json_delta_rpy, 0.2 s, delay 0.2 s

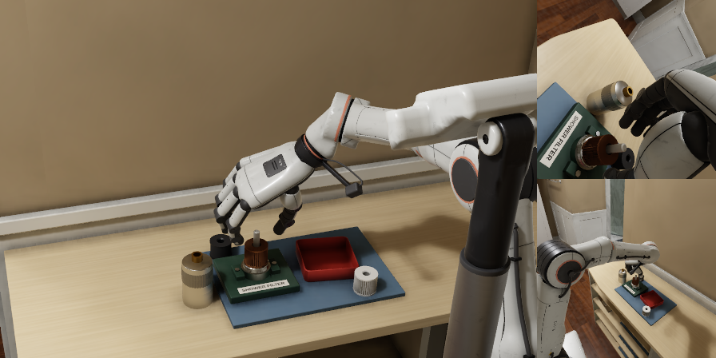R 619 259 132, 33 4 -94, -12 99 0, 61, tips 21 25 176, 30 108 178, 5 108 177, -18 109 173, -40 111 155. Base. Camera -756 547 1095, 84 -19 -52, -20 -98 3

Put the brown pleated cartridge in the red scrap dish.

{"arm": {"position": {"x": -0.1, "y": 0.4, "z": -11.3}, "rotation": {"roll": 0.4, "pitch": 0.3, "yaw": -0.5}}}
